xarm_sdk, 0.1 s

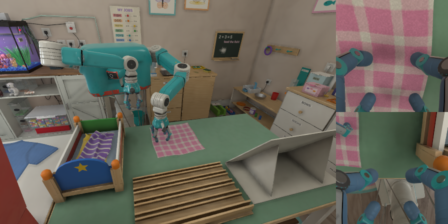R 399 -19 169, 9 -2 -100, -84 -53 -6, 46, tips 0 -30 123, 29 0 123, 0 30 123, -30 0 123. L 530 81 24, 1 2 -100, 53 -85 -1, 61, tips 0 36 124, 37 0 123, 0 -38 123, -39 0 123. Base. Camera 1117 -187 546, -77 40 -50, 45 89 3
right.set_servo_cartesian([399.2, -19.1, 169.4, -176.4, -3.8, -57.8])
right.set_gripper_position(309)
right.move_thumb(0.0, -29.7, 122.8)
right.move_index(29.4, 0.0, 123.1)
right.move_middle(0.0, 29.5, 123.2)
right.move_ring(-29.5, 0.0, 123.1)
left.set_servo_cartesian([529.7, 80.8, 24.1, -179.3, -0.8, 32.1])
left.set_gripper_position(409)
left.move_thumb(0.0, 36.4, 123.5)
left.move_index(37.4, 0.0, 123.4)
left.move_middle(0.0, -37.7, 123.4)
left.move_ring(-39.0, 0.0, 123.2)
base.move(0.0, 0.0, 0.0)

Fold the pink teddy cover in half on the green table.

right.set_servo_cartesian([402.9, -7.7, 156.8, -177.0, -3.1, -57.8])
right.set_gripper_position(310)
right.move_thumb(0.0, -29.8, 122.8)
right.move_index(29.5, 0.0, 123.0)
right.move_middle(0.0, 29.6, 123.1)
right.move_ring(-29.7, 0.0, 123.1)
left.set_servo_cartesian([527.9, 90.9, 39.5, -179.3, -0.8, 32.1])
left.set_gripper_position(343)
left.move_thumb(0.0, 31.8, 123.5)
left.move_index(33.1, 0.0, 123.3)
left.move_middle(0.0, -32.3, 123.3)
left.move_ring(-31.8, 0.0, 123.2)
base.move(-0.3, 0.0, 0.0)
